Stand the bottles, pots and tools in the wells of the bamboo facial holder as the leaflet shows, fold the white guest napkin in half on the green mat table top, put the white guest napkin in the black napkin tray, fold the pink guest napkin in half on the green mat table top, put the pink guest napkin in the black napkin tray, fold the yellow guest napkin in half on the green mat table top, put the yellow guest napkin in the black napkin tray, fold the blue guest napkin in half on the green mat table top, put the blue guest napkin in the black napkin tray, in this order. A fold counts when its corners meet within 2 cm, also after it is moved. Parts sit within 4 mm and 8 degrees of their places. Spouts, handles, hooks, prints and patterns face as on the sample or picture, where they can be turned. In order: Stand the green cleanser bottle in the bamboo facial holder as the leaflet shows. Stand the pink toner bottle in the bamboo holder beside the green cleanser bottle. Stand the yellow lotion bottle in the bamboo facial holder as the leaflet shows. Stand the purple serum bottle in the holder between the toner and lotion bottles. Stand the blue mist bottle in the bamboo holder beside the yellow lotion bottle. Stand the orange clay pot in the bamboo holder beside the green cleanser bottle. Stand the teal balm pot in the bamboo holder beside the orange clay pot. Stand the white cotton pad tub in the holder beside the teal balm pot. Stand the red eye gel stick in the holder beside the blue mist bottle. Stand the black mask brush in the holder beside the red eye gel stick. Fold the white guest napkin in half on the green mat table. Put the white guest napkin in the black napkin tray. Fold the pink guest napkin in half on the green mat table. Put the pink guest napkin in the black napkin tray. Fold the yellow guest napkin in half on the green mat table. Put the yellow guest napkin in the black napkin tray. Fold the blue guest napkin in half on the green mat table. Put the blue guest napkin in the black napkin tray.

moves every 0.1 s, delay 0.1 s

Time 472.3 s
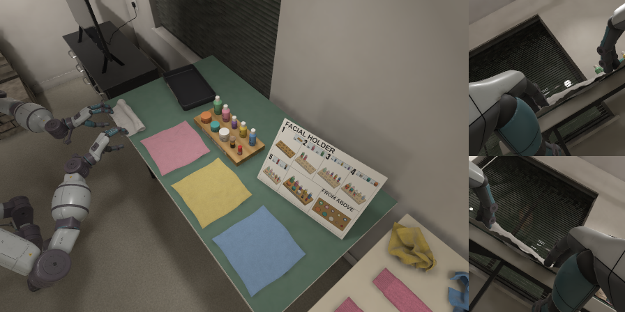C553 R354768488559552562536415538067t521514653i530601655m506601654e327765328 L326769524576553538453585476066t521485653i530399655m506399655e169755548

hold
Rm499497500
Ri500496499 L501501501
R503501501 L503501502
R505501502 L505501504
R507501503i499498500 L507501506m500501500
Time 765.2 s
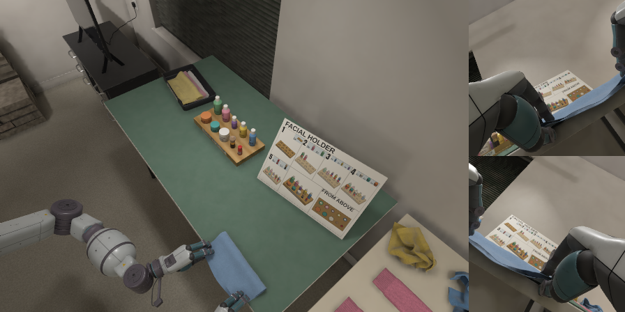C553 R500760299559553562536415538000t521546655i530566656m506566656e393785167 L470761338576553538453585476003t522456653i530432655m506434656e322766379

R499499499t501519494i499489495m501490496 Lt500495500i500506500m500503499
R499499499t503528490i499485493m501487495 L499500499t500494500i500507499
Rt503530489i499483493m501487494 Lt500492499
Rt503529489 Lt500492497i500508497m500506497
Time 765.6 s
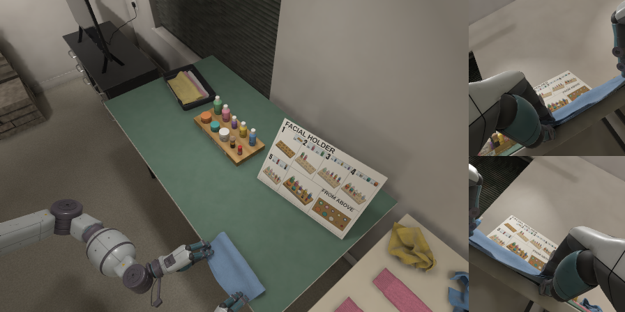C553 R499760299559553562536415538000t521548654i530565655m505564656e393785167 L470761338576553538453585476000t521455655i530435656m505435656e322766379

Lt501483494i499514495m501510496
Lt503475490i499520492m501512494
Rm502493496 Lt503473490i498521492m501512494
Lm501512494
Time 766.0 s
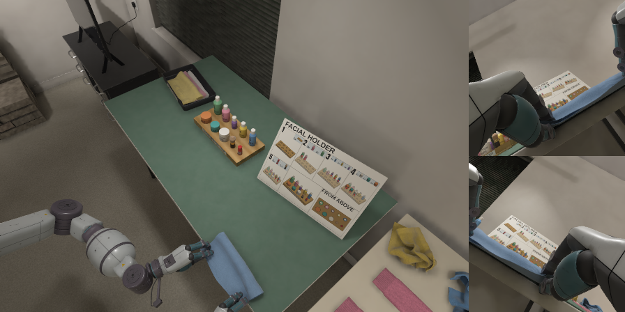C553 R499760299558553562536415538000t521548654i530565655m504560655e393785167 L470761338576553539453585476000t521453654i534437655m505436656e322766379

Li493515493
hold
hold
Li497515493
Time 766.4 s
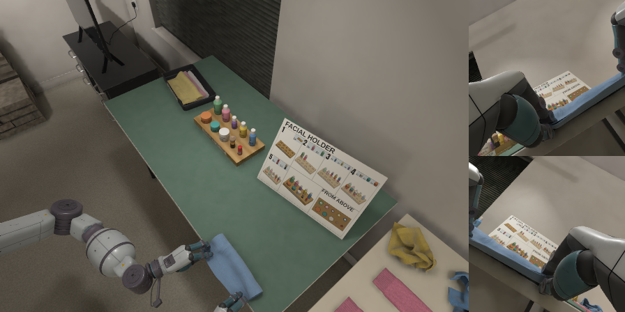C553 R499760299558553562536415538000t521548654i530565655m505560655e393785167 L470761338576553539453585476000t518453653i532440654m505437656e322766379

hold
hold
Li493513494
hold
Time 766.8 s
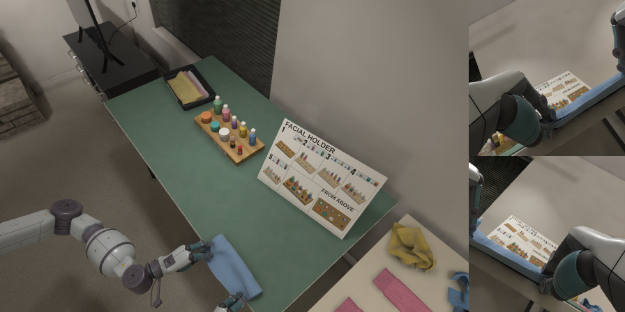C553 R499760299558553562536415538000t521548654i530565655m505560655e393785167 L470761338576553539453585476000t519452653i537441654m505436656e323766379

R501496500 L500498501e501496504
R501488502499500501500 L502490501499500501500i495515493e505492505
R503477504497500502500 L504479502498500503500i496516493e508487507
R504467507496500503500 L506466505497500505500e512481509
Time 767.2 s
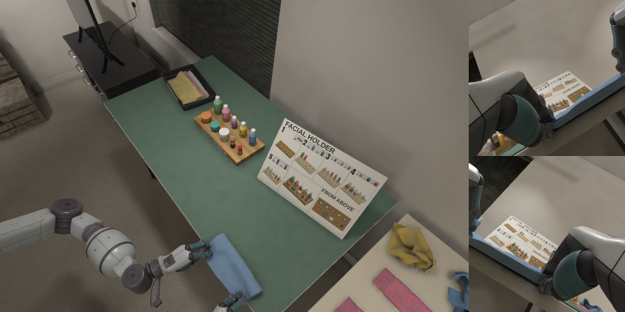C553 R499758299558553562537415539000t521548654i530565655m505560655e394785167 L470759338575554538452584476000t517451653i531439654m505437656e323765380

R505461509495500505500 L506460509496500506500e513476511
R505460511494500505500 L505458512496500507500e513473513
R505460513494500505500 L504459514496501507500e511471514
R503463517494500506500 L502462518497500507500e508471515
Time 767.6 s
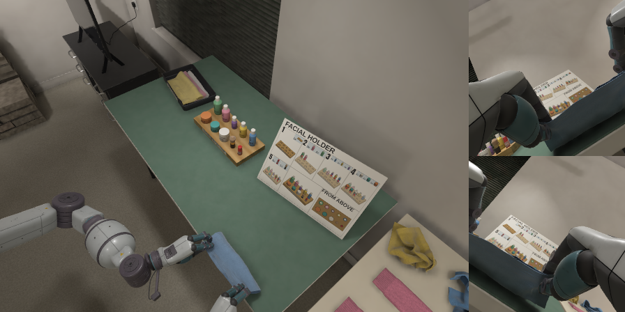C553 R501742303554561557542421545000t521549654i530565655m505560655e411773169 L472744341570562535445578472000t515452653i526438654m504436656e330753385

R500465522494500505500e536474519 L500465523497500507500e503472516
R496470527495500504500e530482527 L495470528497500505500e495475518
R492477531497500503500e523491533 L491477534498500504500e487479520
R489484535498500503500 L488483537498500503500e481483521
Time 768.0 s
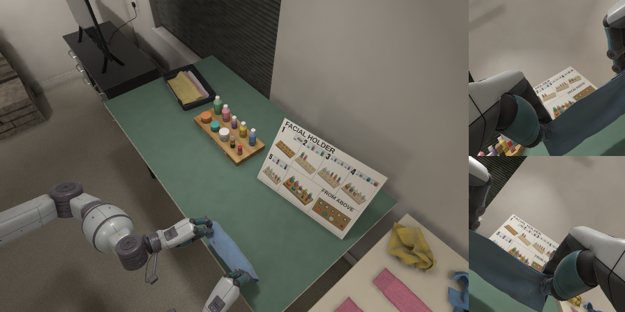C553 R501731311550568553547427550000t521549654i530565655m505560655e421766175 L472732348565568533439573469000t515452653i526438654m504436656e330745390

R487488536497500502500 L486488538498500503500e477485520
R487490537497500502500 L485490539498500503500e475486520
R486490537497500502500 L485490539499500503500t509475491e475486519
R486492537498500502500 L485491539499500503500e475486518
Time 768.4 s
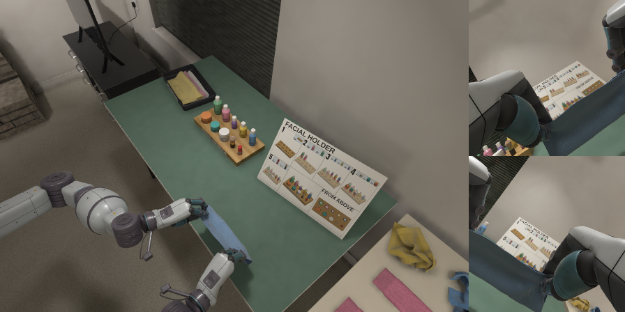C553 R495725328547572550550431553000t521549654i530565655m505560655e428766195 L466726365562573531435569467000t515452653i526438654m504436656e320738400

R486490536498500502500 L484490539498500503500e474485517
R486491536497500502500 L484491539498500503500e474484516
R486491537497500502500 L484491539499500503500e475484515
R486491537498500502500 L485490539499500503500e475484514
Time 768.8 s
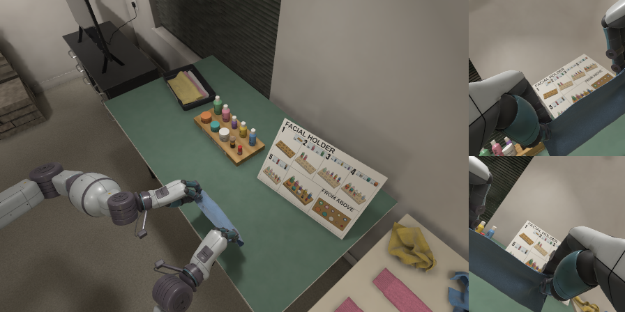C553 R489722343545575548552434555000t521549654i530565655m505560655e431765212 L461723380559576529432565466000t515452653i526438654m504436656e310732406

R487492537498501502500 L485491540498500503500e476485513
R487491537497501502500 L485490540498500503500e476484512
R487492535497500502500 L485492538498500503500e477485511
R488491532498500502500 L486491535499500503500e480485509
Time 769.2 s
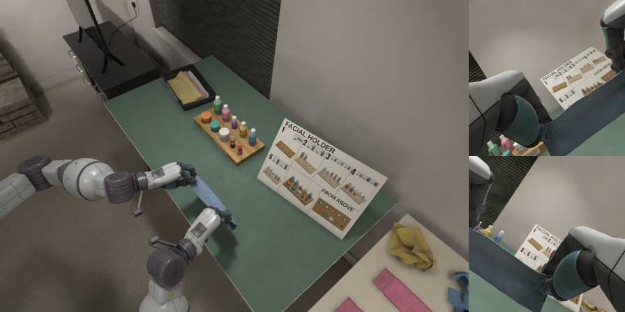C553 R484719356543578545554438557000t521549654i530565655m505561655e432763225 L456720393556578528430562465000t515452653i526438654m504436656e303727410

R490493527498500502500 L487493530e483488507
R492495521 L490493524499500501500
R495497513 L493496516499500501500
R499499506 L497498509
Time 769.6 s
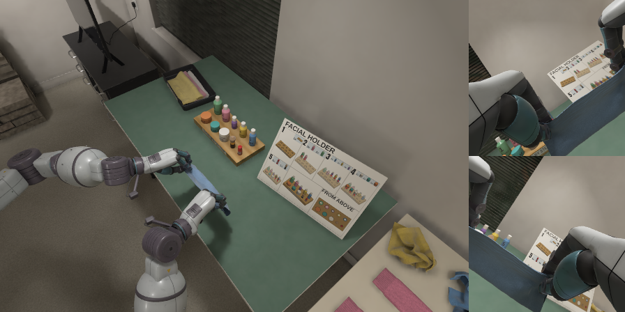C553 R479716368541580543555441559000t521549654i530565655m505561655e433759239 L451717405553581526428559464000t515452653i526438654m504436656e296722413

R501499501
hold
hold
hold
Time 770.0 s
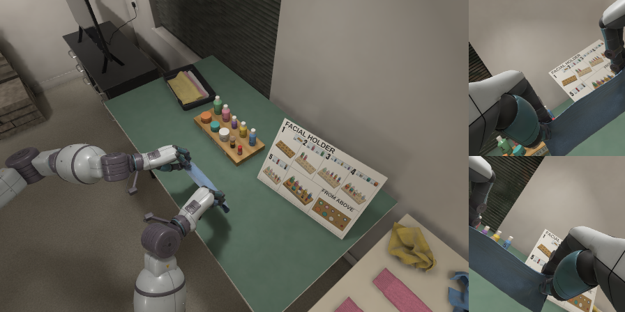C553 R479716369541580544555440558000t521549654i530565655m505561655e433759239 L451717406553581526428559464000t515452653i526438654m504436656e296722413

hold
hold
hold
L499501502
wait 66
B500502500
B501504500
B502506500
B503508500
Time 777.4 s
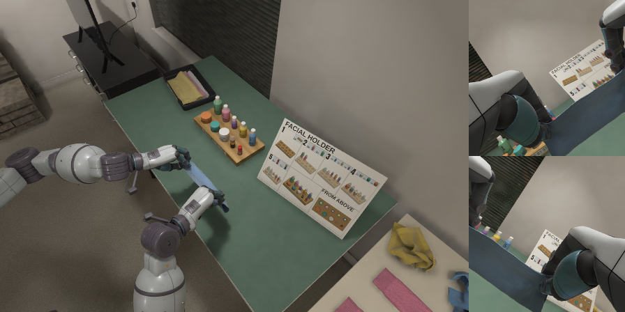C553 R479716370541580544555440558000t521549654i530565655m505560655e432759240 L450717407553581526428559464000t515452653i526438654m504436656e295722414

B503511500
B503513500
B504515500
B505517500
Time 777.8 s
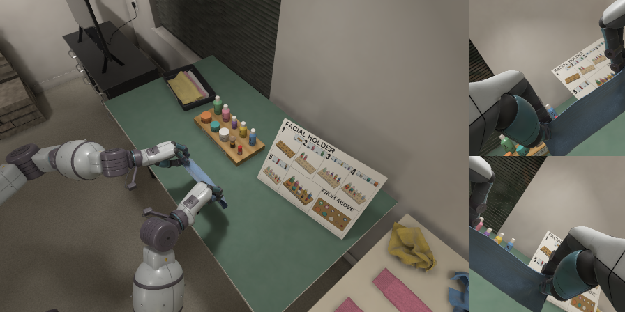C553 R477716375541580544555440558000t521549654i530565655m505560655e431759244 L449717411553581526428559464000t515452653i526438654m504436656e294722418

B506519500
B506521499
B506523499
B507525500
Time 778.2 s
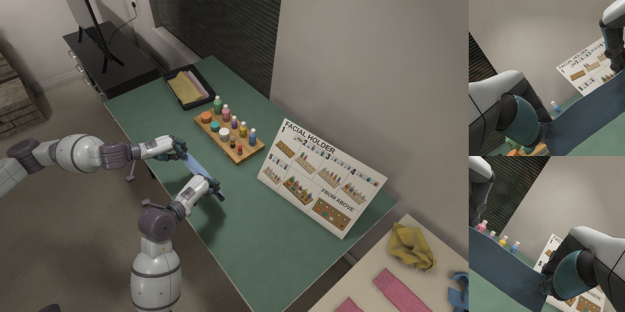C553 R474716383541580543555440558000t522549654i530565655m505560655e427759253 L445717420553581526428559464000t515452653i526438654m504436656e290722427

B507527500
B508528500
B508530499
B509532500
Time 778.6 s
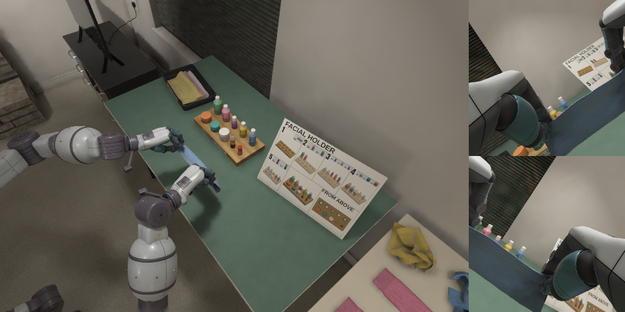C553 R469716394541580543555440558000t522549654i530565655m505560655e423759264 L441717431553581526428559464000t515452653i526438654m504436656e286722438

B509533500
B510534500
B510536499
B510538499
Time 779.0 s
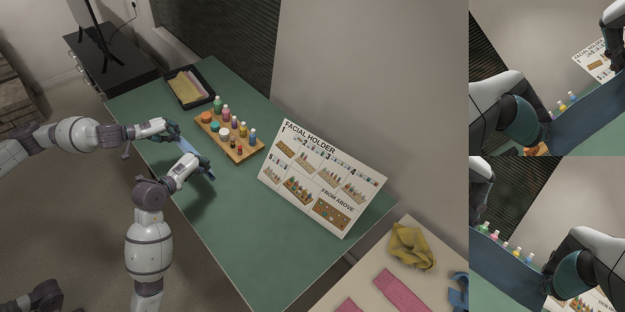C553 R464716407541580543555440558000t522549654i530565655m505560655e417759277 L436717444553581526428559464000t515452653i526438654m504436656e281722452

B511539500
B511539500
B511540500
B511541499
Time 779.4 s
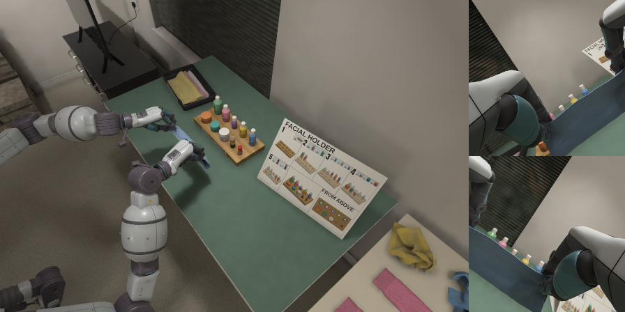C553 R459716421541580543555440558000t522549654i530565655m505560655e413759289 L430717458553581526428559464000t515452653i526438654m504436656e276722463

B512542499
B512542499
B512543500
B512543500
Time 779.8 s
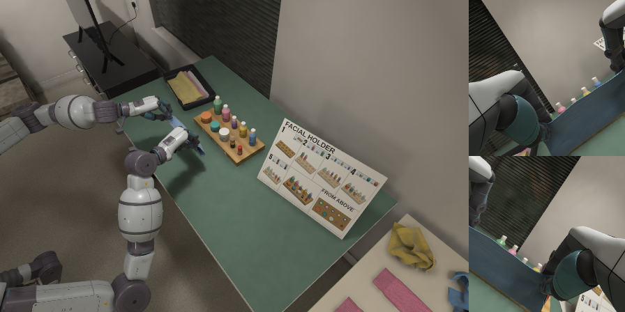C553 R452716439541580543555440558000t522549654i530565655m505560655e405759309 L424717476553581526427559464000t515452653i526438654m504436656e269722484

B512543500
B512543499
B512544499
B512544499
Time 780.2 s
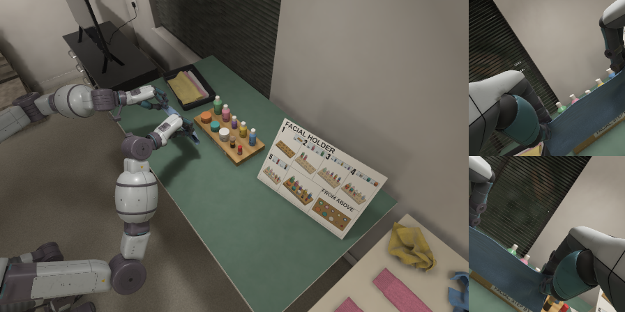C553 R446716453541580543555440558000t522549654i530565655m505560655e399759322 L418717490553581525427559464000t515452653i526438654m504436656e264722497

B512543500
B512543500
B512542500
B512542499
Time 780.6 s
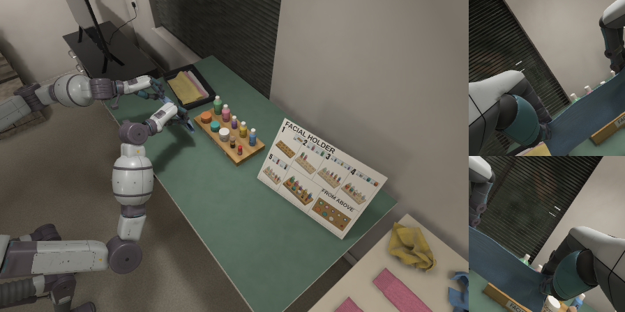C553 R439716470541580543556440558000t522549654i530565655m505560655e393759339 L411717507553581525427559464000t515452653i526438654m504436656e257722514

B511541499
B511541500
B511540500
B511539500
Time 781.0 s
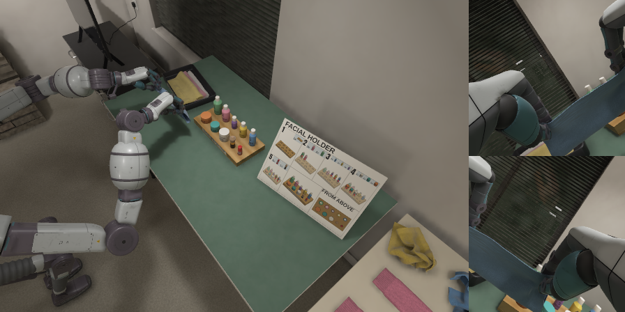C553 R432716488541580543556440558000t522549654i530565655m505560655e385759359 L404717525553581525427559464000t515452653i526438654m504436656e249722534

B510537499
B510536500
B510535500
B510534500
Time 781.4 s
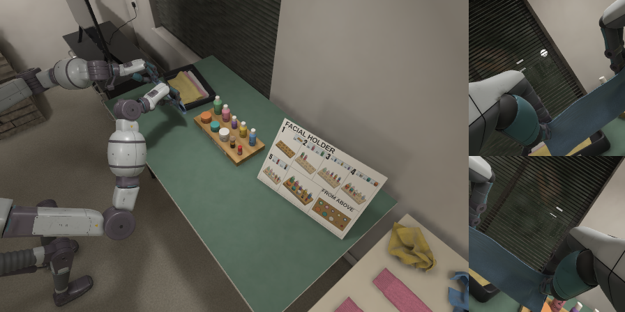C553 R428716501541580543556440558000t522549654i530565655m505560655e380759369 L400717538553581525427559464000t515452653i526438654m504436656e245722545

B509532499
B508530499
B508528500
B508527500
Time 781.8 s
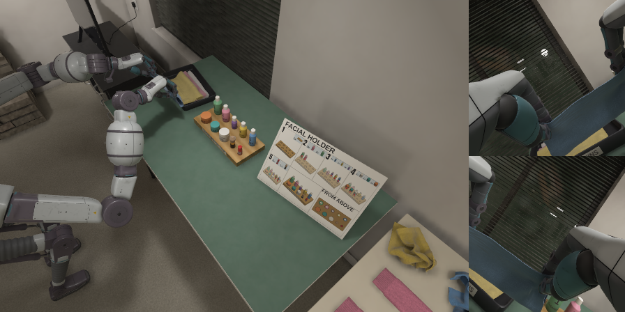C553 R422716514541580543556440558000t522549654i530565655m505560655e374759385 L394717551553581525427559465000t515452653i526438654m504436656e240722560

B507526500
B506524499
B506521500
B506519500
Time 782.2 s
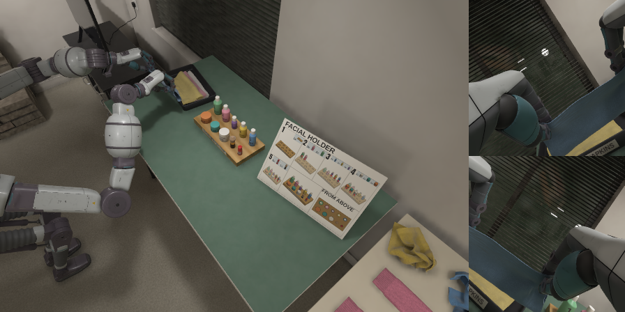C553 R419716524541580543556440558000t522549654i530565655m505560655e371759394 L391717561553581525427559465000t515452653i526438654m504436656e236722570

B505517500
B504516499
B503514500
B503511500
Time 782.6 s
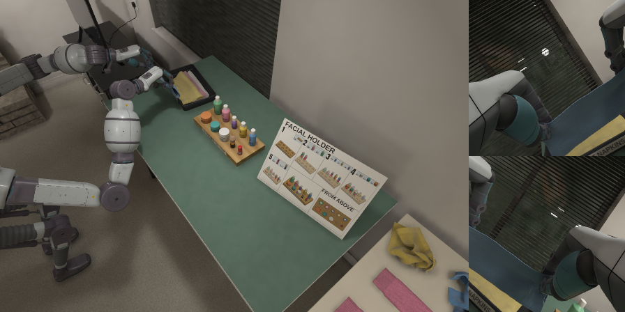C553 R417716529541580543556440558000t522549654i530565655m505560655e369759399 L389717567553581525427559465000t515452653i526438654m504436656e234722575

B503509500
B502507500
B501504500
hold
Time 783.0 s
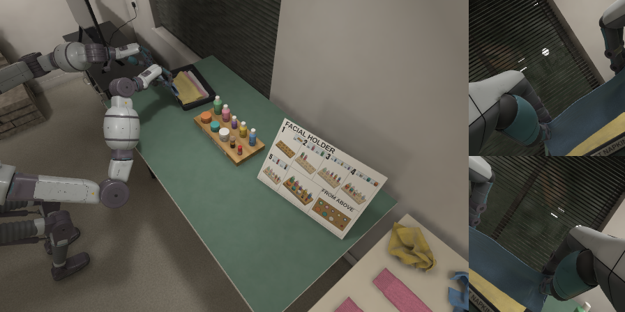C553 R415716533541580543556440558000t522549654i530565655m505560655e367759403 L388717570553581525427559465000t515452653i526438654m504436656e233722579

hold
hold
hold
hold
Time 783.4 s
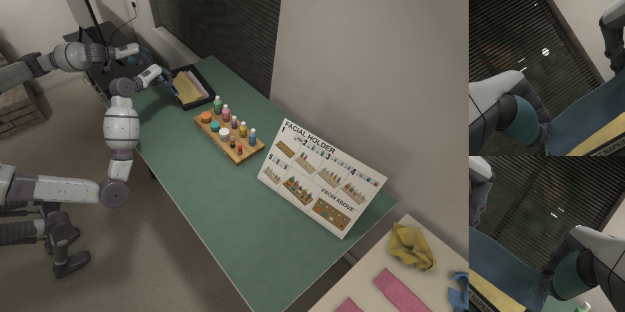C553 R415716532541580543556440558000t522549654i530565655m505560655e367759403 L388717570553581525427559465000t515452653i526438654m504436656e233722579

hold
hold
R500500500 L500500500
hold
hold
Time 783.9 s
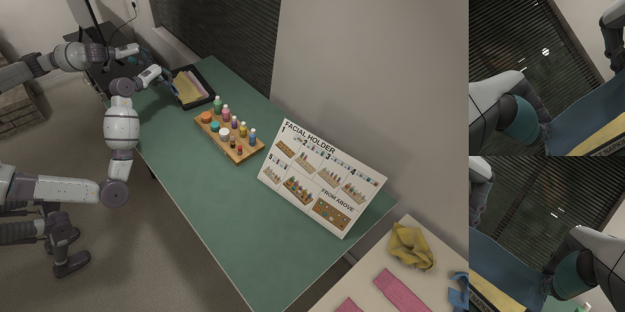C553 R415716533541580543556440558000t522549654i530565655m505560655e367759403 L388717570553581525427559465000t515452653i526438654m504436656e233722579

hold
hold
R509500507500501500500 L509500508500501500500
R518501515499502501500 L520501517500502501500
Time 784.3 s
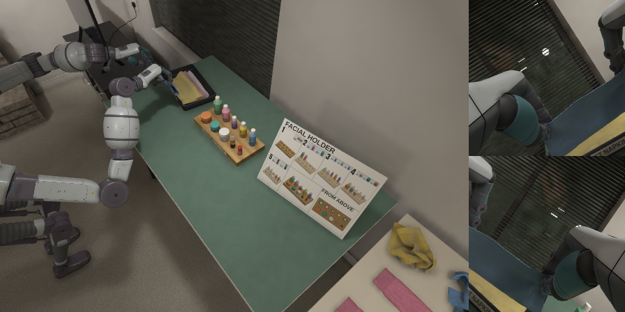C553 R415716533541580543556440558000t522549654i530565655m505560655e367759403 L388717570553581525427559465000t515452653i526438654m504436656e233722579

R528502525499503501500 L532502528499503502500
R535502530499504501500 L539502534499504502500e527487496
R538501534499505501500 L543500537499504501500e531484495
R539500534499505501500 L543500537500504501500e535483493
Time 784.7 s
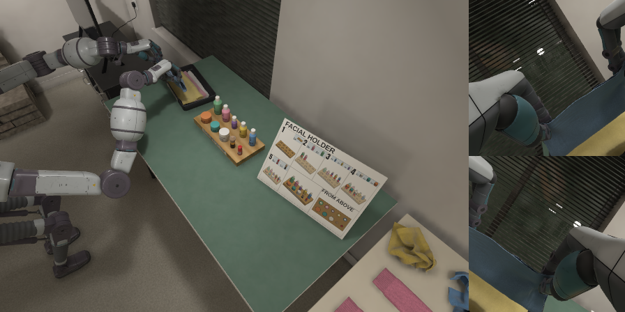C553 R429716545542582539560443556000t522549654i530565655m505561655e368752416 L403718582552583521424556468000t515452653i526438654m504436656e244717577

R538503533499505501500 L543502537500504502500e538484490
R538506531499504501500 L542504536500504502500e539484487
R533515526498503502500 L538513530499502502500e538489485
R528521519498501502500 L532521524499501503500e534494484
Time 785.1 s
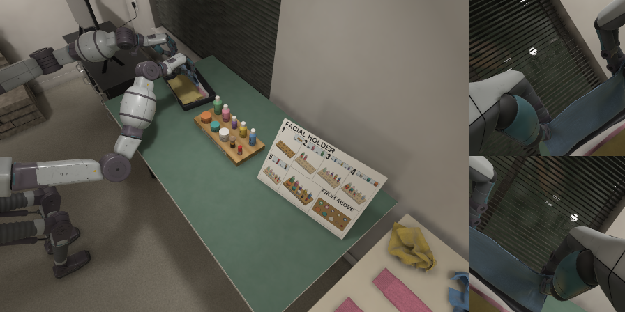C553 R442718556542584535564446554000t522549654i530566656m505561655e368745426 L418719594550585518420553471000t514452653i526438654m504436656e256712573

R521522513498500502500 L523524516499500503500e527498487
R515518508499500502500 L516518511
R507509504i499482492 L508510506500499501500
R502503501500500500500
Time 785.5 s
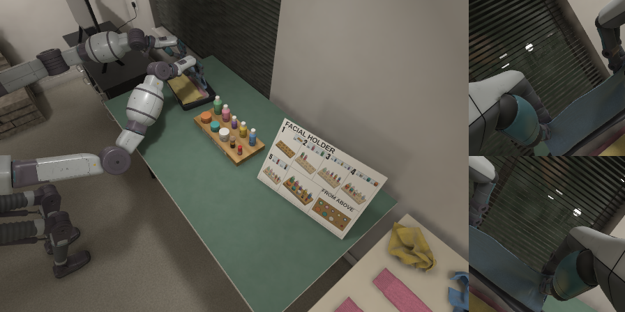C553 R450727561538586532567450555000t522549654i530566656m505561655e368740432 L427728600547587516418550471000t514452653i526438654m504436656e267710568

hold
hold
hold
hold
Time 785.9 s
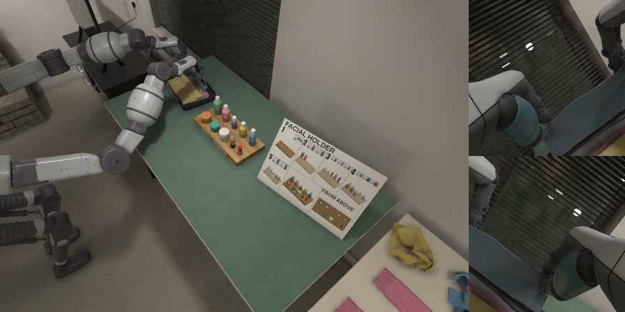C553 R450727561539586533566449555000t522549654i530566655m505561655e368740432 L427728600547587517418550470000t514452653i526438654m504436656e268710567

hold
R500505499499500501500 L499505500500500501500
R499511499498500502500 L499511499499500502500
R498519499497500503500 L498519498498500504500
